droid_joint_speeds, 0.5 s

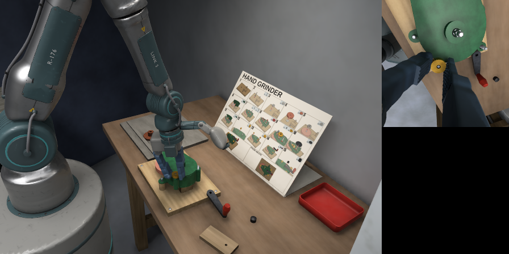R joints 26 23 140 -22 11 144, 358 -181 110, 8 -12 -99, 52 -84 14, 23. Torso joints 257. Base. Camera -213 -674 759, 66 52 -54, 62 -78 1

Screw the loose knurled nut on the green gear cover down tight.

[-0.02, 0.01, -0.01, -0.07, 0.06, 0.48, 0.58, 0.000, 0.000, 0.000, 0.000]
